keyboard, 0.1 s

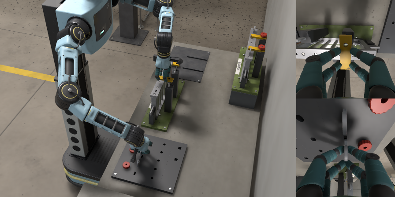R -23 1273 1042, 14 88 44, -95 0 31, 0, tips 19 -7 131, 19 9 131, -19 4 130, -19 -6 130. L 74 1104 1347, 0 100 2, -30 2 -95, 17, tips 19 16 129, 19 -17 130, -19 -17 130, -19 16 130. Base. Camera 1319, 0 68 73, 100 0 0

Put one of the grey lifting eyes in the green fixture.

L> x15
